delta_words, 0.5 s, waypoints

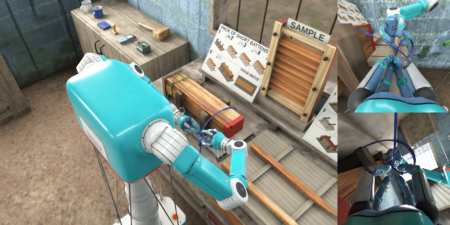R 111 1162 977, -65 30 70, -39 -92 3, 26, tips 0 -20 123, 20 0 123, 0 20 123, -20 0 123. L 78 1192 1028, 66 0 -75, -54 -70 -47, 0, tips 0 5 126, 7 0 127, 0 -5 127, -6 0 127. Base. Camera 2093, -4 71 70, 100 6 0

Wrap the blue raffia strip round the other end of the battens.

R right 26 up 12 near 65 tipnear 25 cw 20 tipleft 2t500500501i500500500m500500500r500500500 L right 0 tipaway 0t500480488i472500482m500529483r531500482 B500500500
